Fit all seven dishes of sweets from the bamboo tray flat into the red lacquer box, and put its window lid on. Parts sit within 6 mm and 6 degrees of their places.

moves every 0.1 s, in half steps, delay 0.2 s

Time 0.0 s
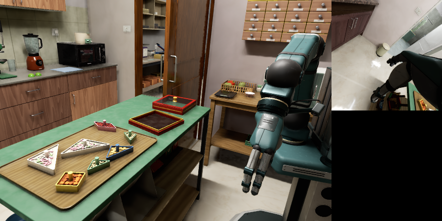C520 R556568358501600500439500421096t515488623i521606624m504606625e623504454

hold
R500496500
R500486500e500486500
R500472500e500470500
R502458501e500458500
R502450501e502456501
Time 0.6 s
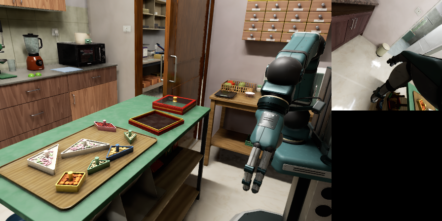C520 R556566358501600500439500421096t515488623i521606624m504606625e623504454

R500446500e502456501
R500454500e500458500
R499460502e500458500
R500458500e500458500
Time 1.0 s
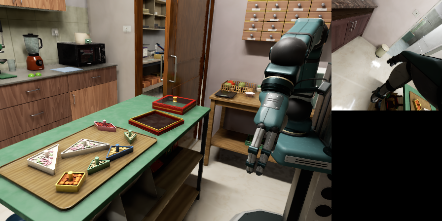C520 R556555358501600500439500421096t515488623i521606624m504606625e623494454

R500458500e500458500
R500458500e500458500
R500458500e500458500
R500458500e500458500
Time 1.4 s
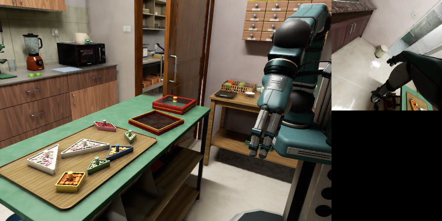C520 R556546358501600500439500421096t515488623i521606624m504606625e623485454

R500460500e500458500
R500470500e498460499
R499482502e498472499
hold
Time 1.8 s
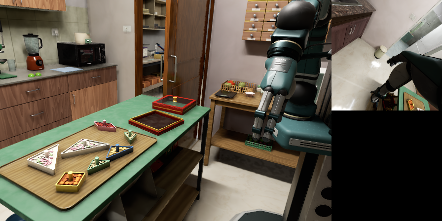C520 R556537358501600500439500421096t515488623i521606624m504606625e623476454

hold
hold
hold
hold
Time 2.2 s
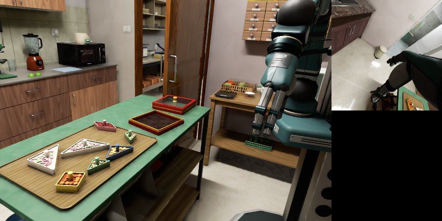C520 R556536358501600500439500421096t515488623i521606624m504606625e623472454

R501500520503502499500t500511501i500489501m500488500
R498502545506502499500
R496502570507504497500t500513501i500487500m500488500
R493502588509506497500t500512500i500489500m500488500
R491504598509508497500t500512500i500488500m500488500
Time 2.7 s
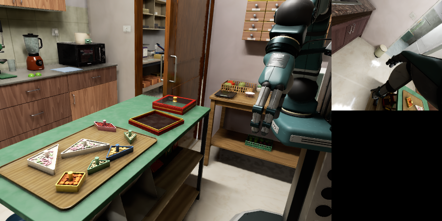C520 R556537363501600502439502421085t515497624i521596626m504597625e624471456

R490504603509508497500t500511500i500488500m500488500
R490504607511508495500t500511500i500488500m500488500
R490504607512510493500t500510500i500490500m500489500
R490506607512510493500t500509500i500495500m500495500
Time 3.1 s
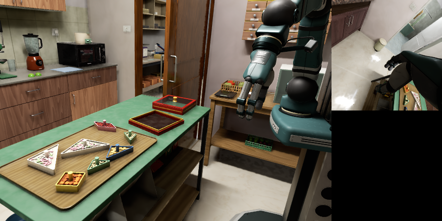C520 R555538383503600508434508425056t515511625i521581625m504583625e629467467

R489506609512512493500t500502500i500497500m500496500
R488504610512514493500i500499500m500499500
R488504610510514492500t500505499i500495499m500497499
R488506610510514492500t500501500i500499500m500499500
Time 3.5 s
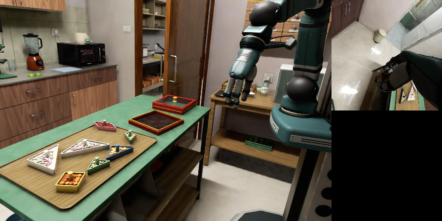C520 R554539406508598515429517431037t515521625i521572625m504573625e634464475

R488506610510516492500t500507499i500496499m500497499
R487504612508518491500t500499500i500502500m500501500
R487504612508518491500t500499500m500501500
R487506612508518491500
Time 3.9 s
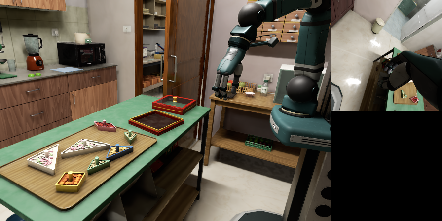C520 R552540429516597520423525441032t515523624i521569625m504570625e639463481

R485506614507520490500
R487504615507520490500
R487504615506520492500
R487506615504522491500
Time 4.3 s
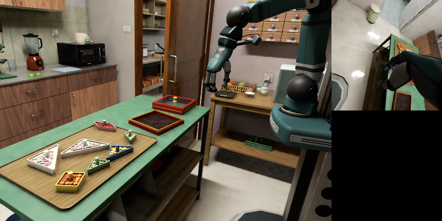C520 R550541452525594522417533454033t515523624i521571625m504571625e641463483

R486506616505522489500
R486506616503522488500
R488506617502522489500
R489506616502522489500
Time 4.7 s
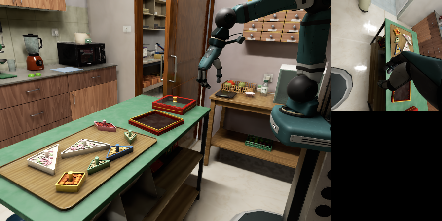C520 R548542475536591521414541469034t515522624i521571625m504571625e640463485

R490504614500522490500
R489506609500520490500
R491506598498516492500
R495504574499512494500
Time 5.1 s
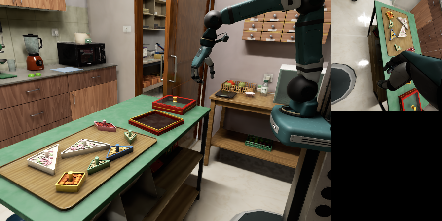C520 R547543498546588514414548484034t515522624i521571625m504571625e633464487

R496502548499508497500
R497500525
hold
hold
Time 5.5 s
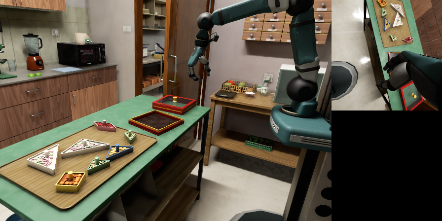C520 R546544513551585509415552492034t515522624i521571625m504571625e626465491

hold
B500500502
B500500508
B500500517
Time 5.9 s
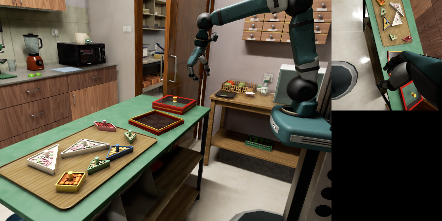C520 R545544515551585509415552493034t515522624i521571625m504571625e626466491

B500500527
B500500536
B500500544
B500500551
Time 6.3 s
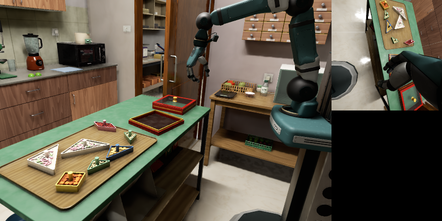C520 R544544508551585512415552488034t515522624i521571625m504571625e626466490

R499500497 B500500557
B500500563
B500500570
B500500574
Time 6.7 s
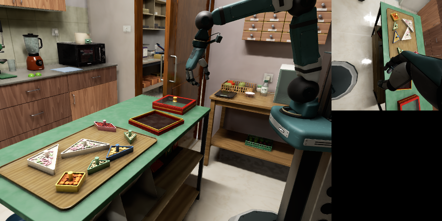C520 R541544488548585520419552474034t515522624i521571625m504571625e625466484

B500500577
B500500580
B500500582
B500500582
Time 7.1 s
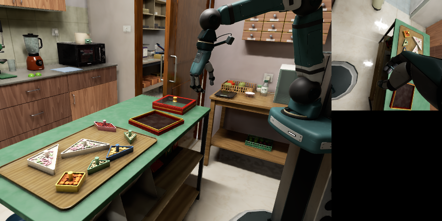C520 R542544461542585531426552457034t515522624i521571625m504571625e625466476

B500500581
B500500580
B500500577
B500500573
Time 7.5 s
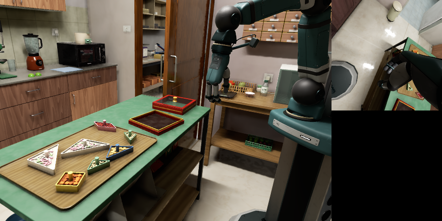C520 R551544432534585540439552440034t515522624i521571625m504571625e627466467

B500500569
B500500564
B500500558
B500500551
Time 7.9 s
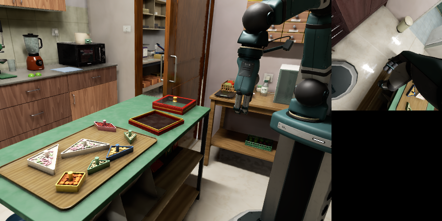C520 R564544409524585546454552428034t515522624i521571625m504571625e631466460

B500500543
R499500502501500498500 B500500534
B500500526
R499500502500500500500 B500500517
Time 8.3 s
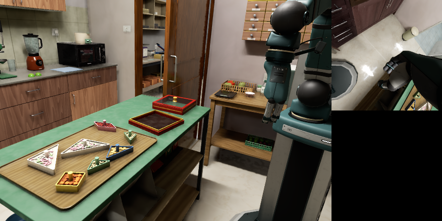C520 R576544396517585549465552422034t515522624i521571625m504571625e635466456

R499498502 B500500508
B503500499
B510500491
B520500481
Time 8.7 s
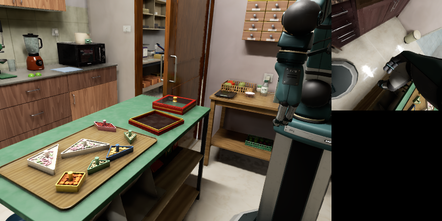C520 R579544393515585550469552421034t515522624i521571625m504571625e636466454

B529499472
R496502499 B538499464
B546498458
B553498452
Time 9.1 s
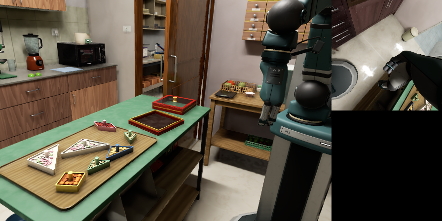C520 R567544391518585549463552423034t515522624i521571625m504571625e629466450

B558497447
B563497443
B566496440
B569496438
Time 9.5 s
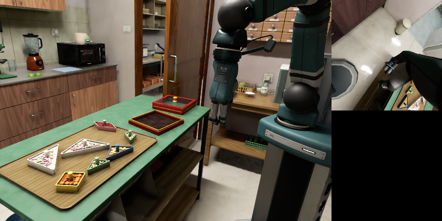C520 R537544391525585546452552429034t515522624i521571625m504571625e609466440

B569496438
R499500502 B568496438
B566496439
B563496443
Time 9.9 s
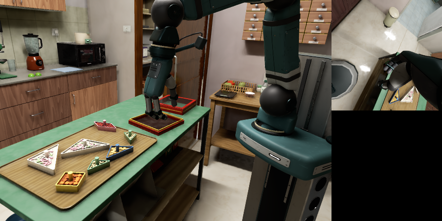C520 R499544396534585540440553440034t515522624i521571625m504571625e580466430

B560497447
B554497452
B547497457
B539498465
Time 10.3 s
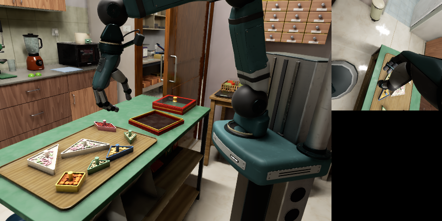C520 R467544407540585534430553451034t515522624i521571625m504571625e551466427

B531499475
R504498498 B522499482
B512499488
hold
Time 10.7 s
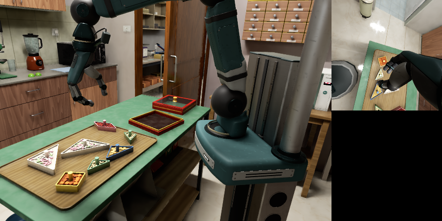C520 R449544416544585530426553458034t515522624i521571625m504571625e533466428

hold
hold
hold
R490516515500504500500 B500500500
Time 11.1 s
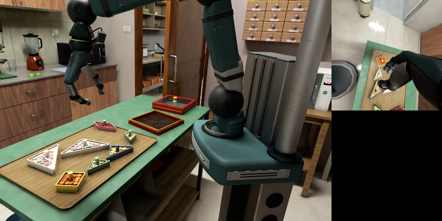C520 R447544417544585529425552459034t515522624i521571625m504571625e530466428

R483532532500510500500
R471548550499514497500
R462562563499516497500
R456570572499518497500
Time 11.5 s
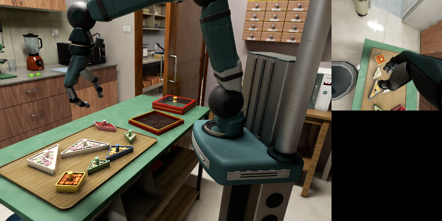C520 R445549421545585527424553463034t515522624i521571625m504571625e528466428

R456572574499518497500
R458572576501518498500
R457574577500516500500
R455574576500516500500
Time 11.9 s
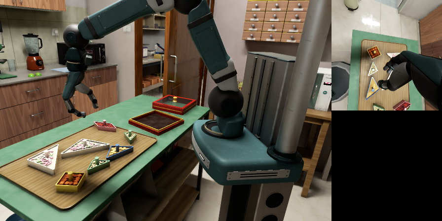C520 R436564436551583521421555473034t515522624i521571625m504571625e515471432

R456574574499516497500
R458574576499514497500
R458574576500514500500
R459570571500512500500
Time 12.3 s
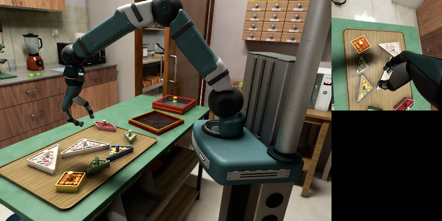C520 R426580452555582514420557483034t515522624i521571625m504571625e500480439

R463564564500510500500
R472548548500508500500
R480530533500506500500
R491514516
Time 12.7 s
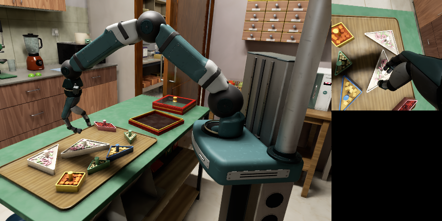C520 R418594466557582509419558490034t515522624i521571625m504571625e489493447

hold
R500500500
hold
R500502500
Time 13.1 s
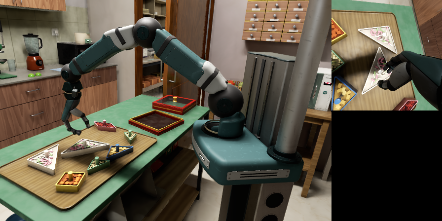C520 R416597469557582507419558492034t515522624i521571625m504571625e486498450

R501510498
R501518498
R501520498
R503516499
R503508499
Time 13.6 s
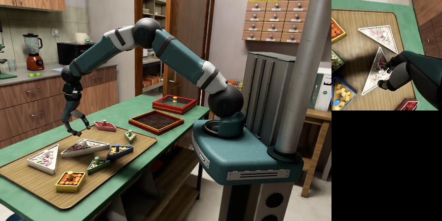C520 R416599469557582508419558491034t515522624i521571625m504571625e485499450

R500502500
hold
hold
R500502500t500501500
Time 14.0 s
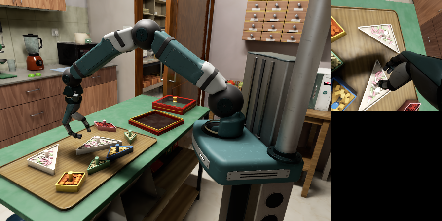C520 R417601469557582508419558491034t515522624i521571625m504571625e485499450

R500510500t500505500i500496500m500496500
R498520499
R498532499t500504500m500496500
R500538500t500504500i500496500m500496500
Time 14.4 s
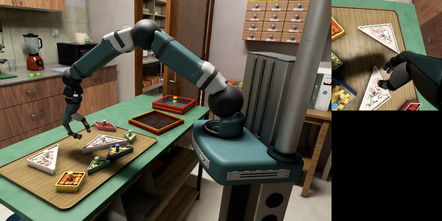C520 R417602469557582508419558491031t515524624i521570625m504570625e484500450

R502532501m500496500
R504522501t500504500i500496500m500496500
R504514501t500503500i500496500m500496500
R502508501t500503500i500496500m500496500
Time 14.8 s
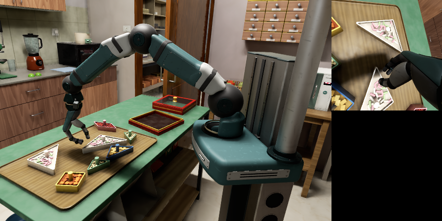C520 R416609469557582508419558491021t515529624i521565625m504565625e482503451

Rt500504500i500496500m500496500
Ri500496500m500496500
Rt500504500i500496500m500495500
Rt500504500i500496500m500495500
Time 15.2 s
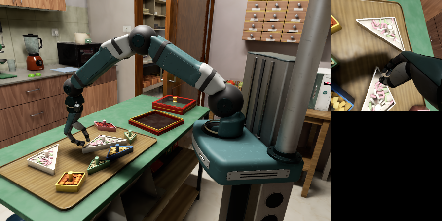C520 R417611469557582508419558491012t515533624i521560625m504560625e482504451

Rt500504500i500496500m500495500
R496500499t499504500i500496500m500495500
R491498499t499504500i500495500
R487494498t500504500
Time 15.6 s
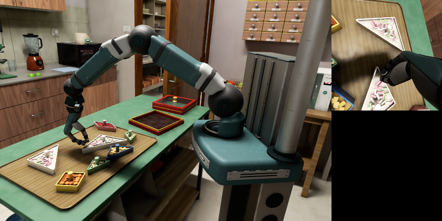C520 R417611469557582508419558491002t516538624i521556625m504554625e482504451

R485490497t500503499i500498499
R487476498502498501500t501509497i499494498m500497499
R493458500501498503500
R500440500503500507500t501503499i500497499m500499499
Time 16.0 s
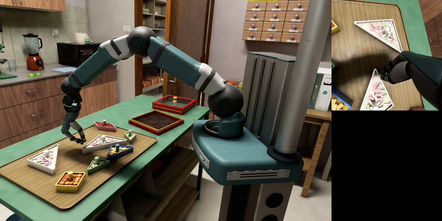C520 R414610469557582508419558491000t515541624i521552626m504551625e481505451

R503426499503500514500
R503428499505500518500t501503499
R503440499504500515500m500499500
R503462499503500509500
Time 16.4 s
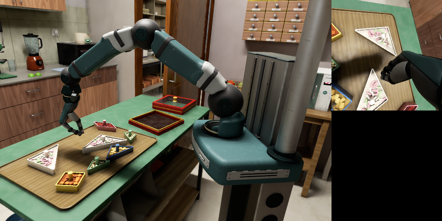C520 R413598469552585509416553492000t515542624i521552625m504550625e486497449

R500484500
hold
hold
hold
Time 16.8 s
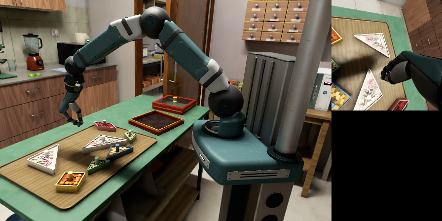C520 R414589469545589511412546493000t515542624i521552625m504550625e492490447

R511504505499500497500t500501500i500499500m500501500
R523510513t500493501i500507501m500509501
R533516520499500494500t500484500i501519501m500520502
R542520524498498492500t500482500i500519500m500515499
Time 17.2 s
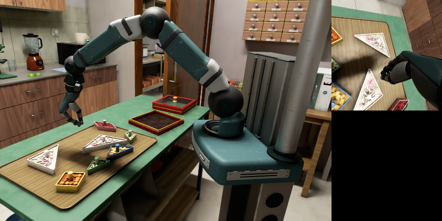C520 R414590469546588511412547493000t515541624i521552626m504550625e492490448

R550524529498498489500i500512499m500512499
R555526533496500488500i499504499
R551524528498500489500
R542518524498500492500
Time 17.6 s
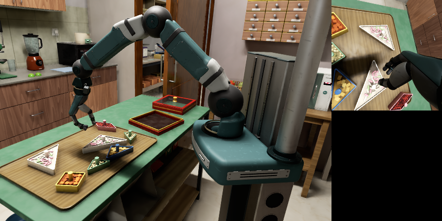C520 R423594474551585511415552491029t515525624i522570626m504568625e493489450

R531512519497500493500
R521510512
R511506505
hold
